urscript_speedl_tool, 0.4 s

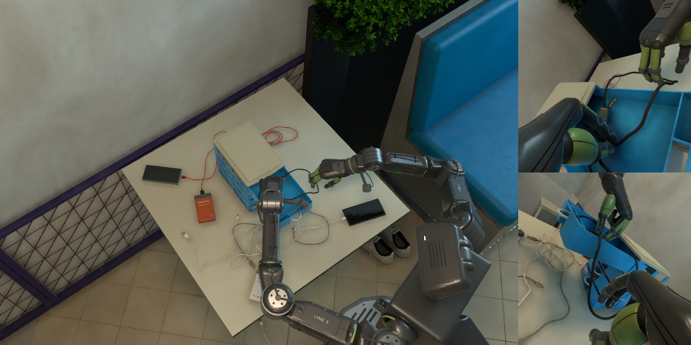R 181 1686 931, -35 94 0, -94 -35 0, 37, tips 15 21 125, 24 73 126, 6 73 125, -9 40 66, -22 39 59. L 16 1628 857, -6 99 11, -8 11 -99, 0, tips 14 -40 126, 24 -50 125, 6 -51 127, -10 -43 56, -22 -42 51. Base. Camera 1812, -2 86 50, 100 2 0

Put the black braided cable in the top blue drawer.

speedl(in_tool([0.001, 0.002, 0.027, 0.00, 0.00, 0.00]), a=5) # right
rq_move(157) # right
set_thumb([0.000, 0.000, 0.000]) # right
set_index([0.000, 0.000, 0.000]) # right
set_middle([0.000, 0.000, 0.000]) # right
set_ring([0.000, 0.000, 0.000]) # right
set_little([0.000, 0.000, 0.000]) # right
speedl(in_tool([0.000, 0.000, 0.000, 0.00, 0.00, 0.00]), a=5) # left
rq_move(255) # left
set_thumb([0.000, 0.000, 0.000]) # left
set_index([0.000, 0.000, 0.000]) # left
set_middle([0.000, 0.000, 0.000]) # left
set_ring([0.000, 0.000, 0.000]) # left
set_little([0.000, 0.000, 0.000]) # left
set_base([0.000, 0.000, 0.000])
